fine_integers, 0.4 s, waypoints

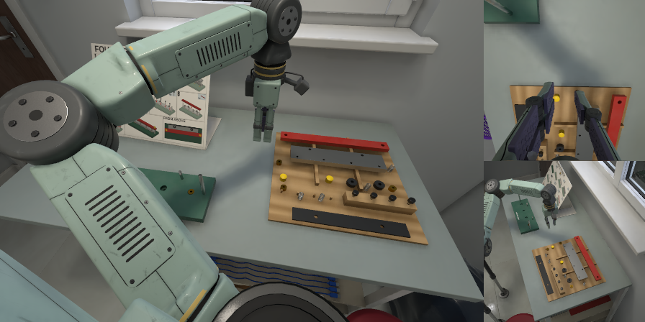R 637 170 166, 0 0 -100, 96 28 0, 29. Base. Camera 228 35 505, 62 30 -73, 43 -90 0
63691,17001,16572,-18759,-25130,8,2934,0,0,0

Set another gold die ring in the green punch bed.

68595,12992,9655,-18786,-25154,34,2935,-59,24,-1
